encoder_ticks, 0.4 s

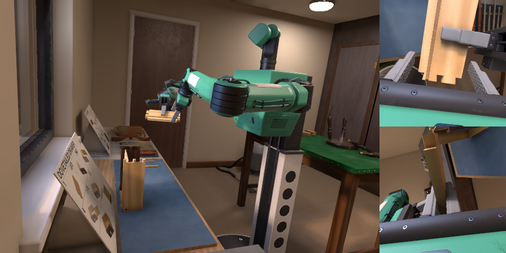R joints 83 62 -93 121 117 -23 51, 533 -102 325, 25 88 -41, -11 -40 -91, 11. L joints 87 22 -81 117 -105 71 85, 488 -81 339, 23 -47 -85, -24 -88 42, 92. Torso joints 702. Base. Camera 800 1035 506, -33 -92 -19, -94 32 9
2992,2748,990,3426,3379,1790,2633,11,3039,2303,1124,3384,848,2855,3021,92,702,0,0,2048

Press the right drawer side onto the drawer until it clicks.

2992,2748,990,3427,3378,1790,2633,0,3045,2312,1133,3393,860,2861,3021,92,702,0,0,2048
